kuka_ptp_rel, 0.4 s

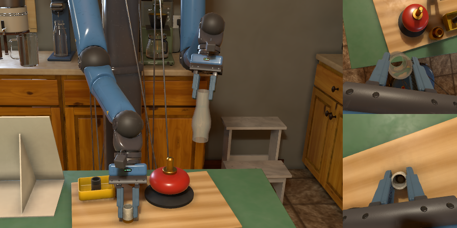R joints -1 25 55 -11 -56 -155, 660 -243 37, 40 -15 -90, -34 -94 0, 26. L joints -16 3 126 10 -103 162, 472 62 256, 36 -28 -89, -62 -79 0, 39. Torso joints 845. Base. Camera 1519 -536 643, -85 40 -35, 42 91 3

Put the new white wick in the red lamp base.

R: PTP_REL {A1 0.00, A2 -0.69, A3 3.25, A4 0.29, A5 -2.51, A6 -0.55}
R: GRIP(18.4)
L: PTP_REL {A1 -0.01, A2 -0.04, A3 0.06, A4 0.00, A5 -0.01, A6 0.00}
L: GRIP(29.7)
